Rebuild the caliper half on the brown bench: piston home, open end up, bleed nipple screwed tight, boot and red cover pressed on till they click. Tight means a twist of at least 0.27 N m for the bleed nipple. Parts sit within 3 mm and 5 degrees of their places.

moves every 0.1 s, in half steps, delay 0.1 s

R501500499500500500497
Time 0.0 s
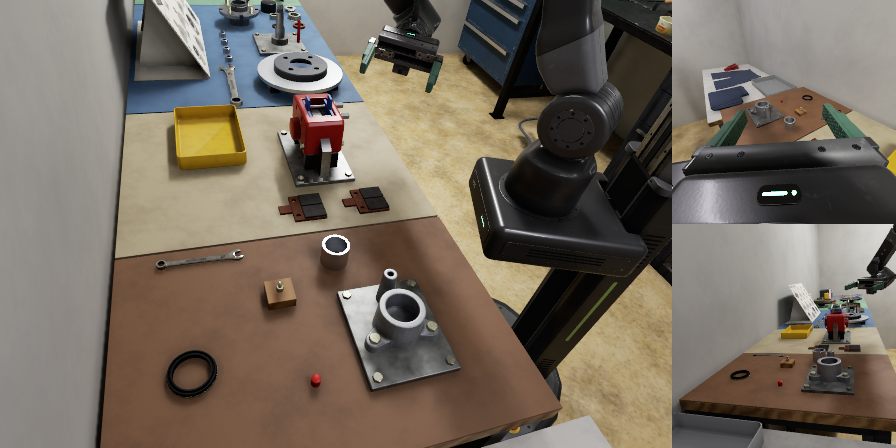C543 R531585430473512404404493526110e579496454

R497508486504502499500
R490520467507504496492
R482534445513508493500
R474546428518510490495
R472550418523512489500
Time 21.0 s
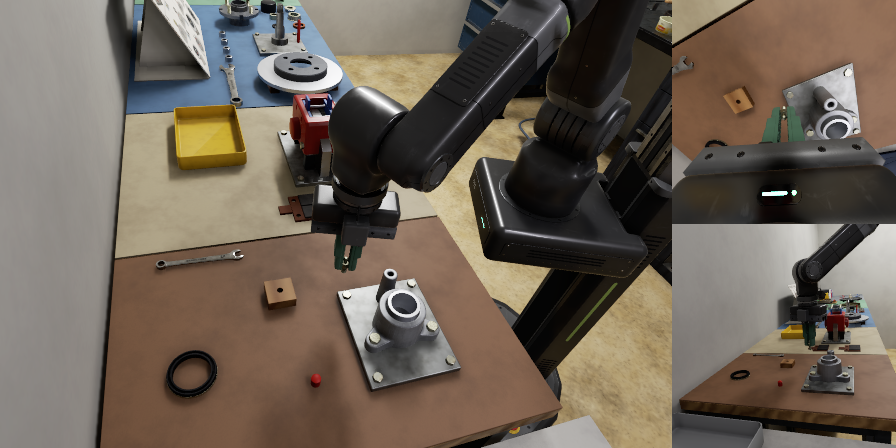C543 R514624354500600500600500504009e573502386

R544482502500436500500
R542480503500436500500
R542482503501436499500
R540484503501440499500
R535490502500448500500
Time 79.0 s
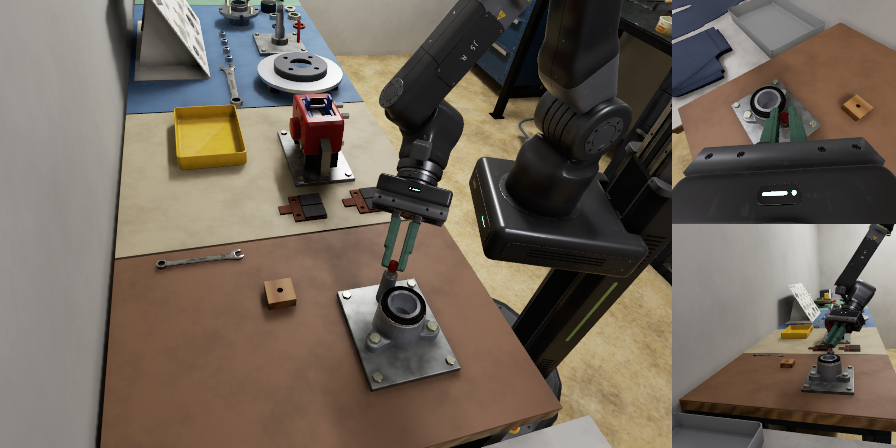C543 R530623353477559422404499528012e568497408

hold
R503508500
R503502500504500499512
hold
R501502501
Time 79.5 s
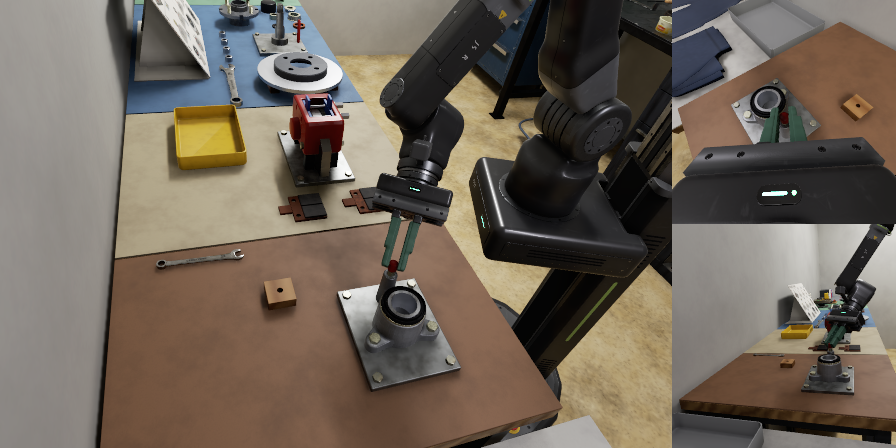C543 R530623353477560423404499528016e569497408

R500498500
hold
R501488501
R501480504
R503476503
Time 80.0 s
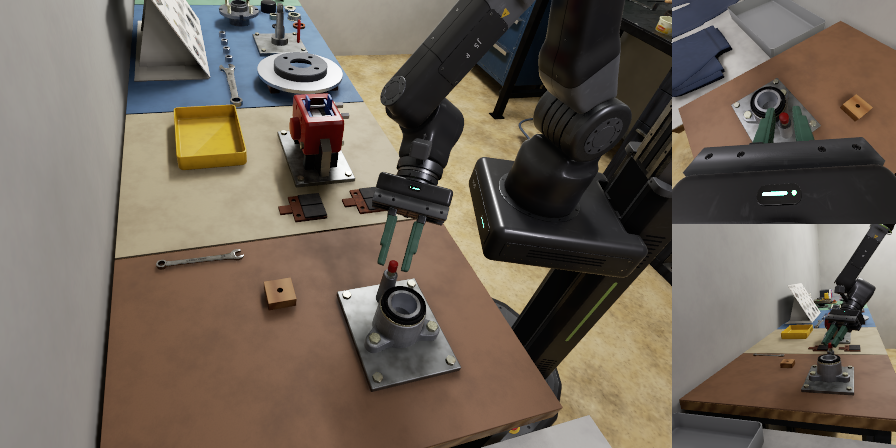C543 R530621353478560423404500528024e570497408

R503480503
R501488501
hold
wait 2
R501500501500500500476
hold
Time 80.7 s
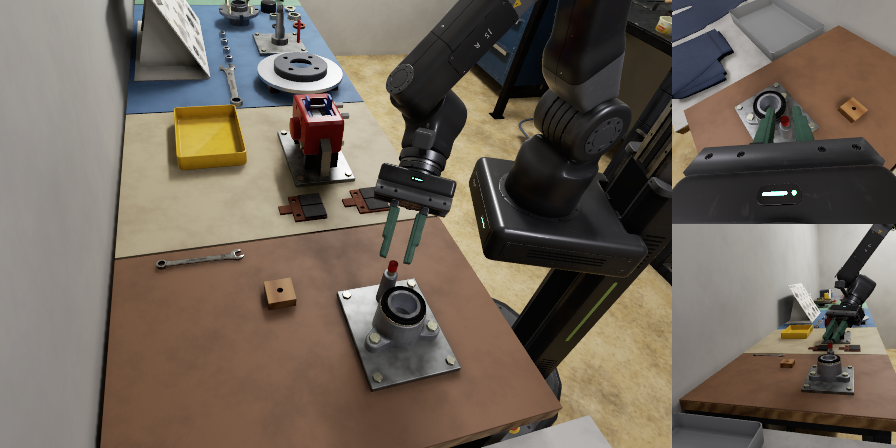C543 R530618353478560423404500528024e575494409

hold
hold
hold
hold
R501504501
R501512501
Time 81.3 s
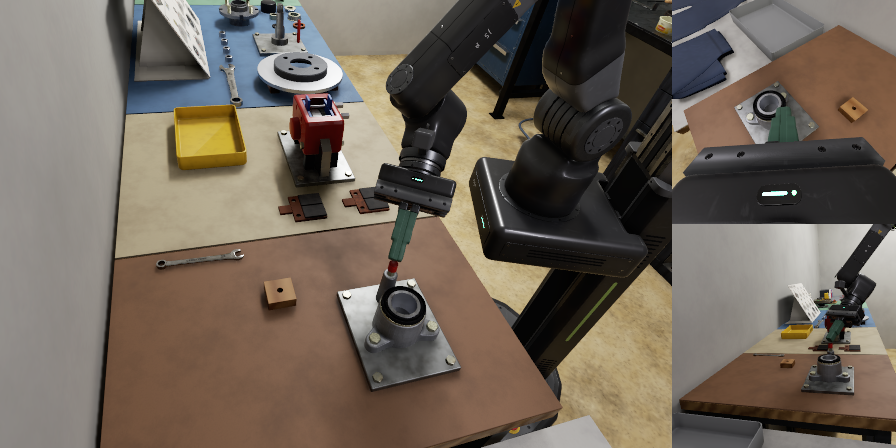C543 R530618353478560423404500528000e575494409

R501518501
R501522501500500500500
R501526501
hold
hold
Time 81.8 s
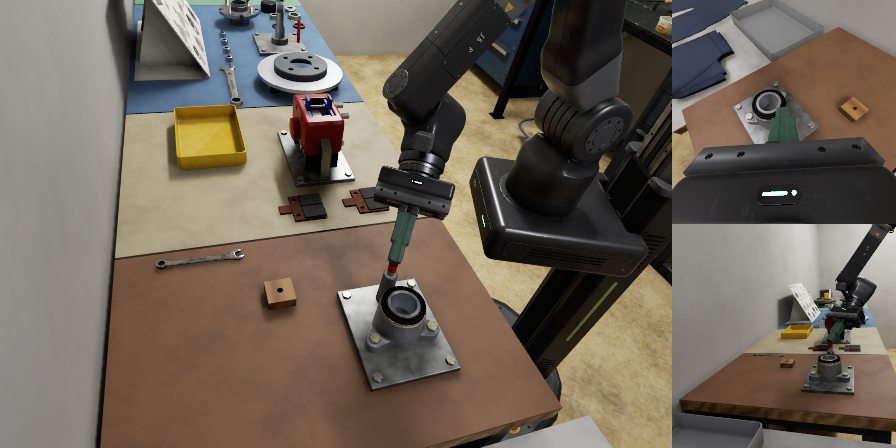C543 R530620353477558422404499528000e571496409

hold
R501500499
R503474500506500497526
R504440513
R512420535503500500540
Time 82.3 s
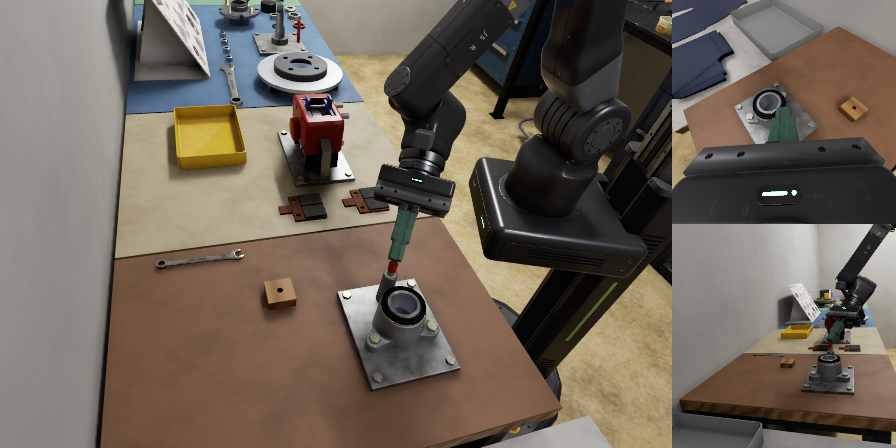C543 R530618353478559423404500528000e575494410

R517426554501500501540
R518444558500500500540
R514464548500500500540
R510476533500500500540
R504488516501500499527
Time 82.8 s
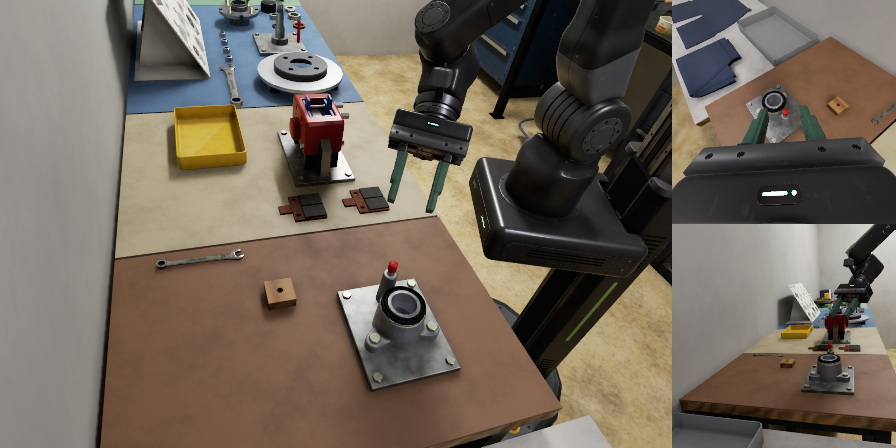C543 R533601365478560423404499527052e597487419

R501496507
R500498500500500500500
R500498500
hold
R501500501
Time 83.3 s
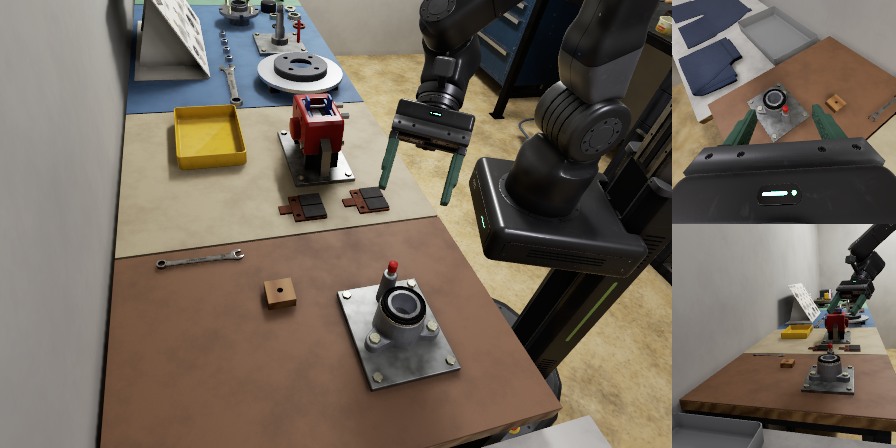C543 R534600367478560423404500527079e600486420

hold
hold
hold
hold
hold
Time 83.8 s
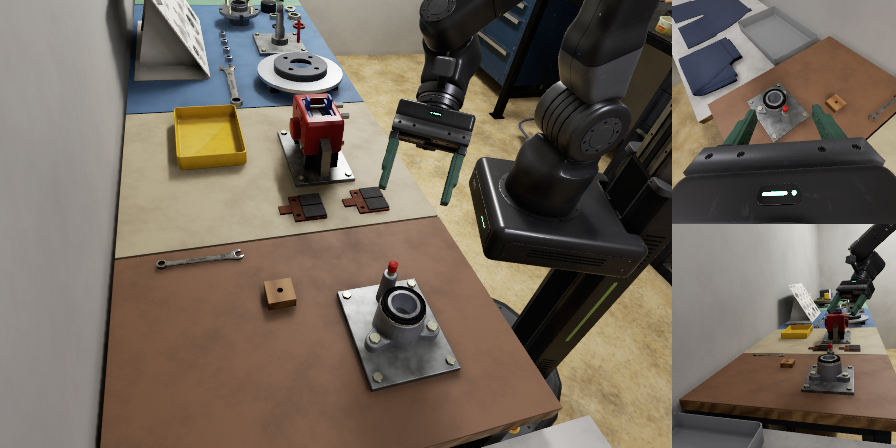C543 R534600367478560423404500528079e600486420

R500500500
hold
R500500500
hold
hold
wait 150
done
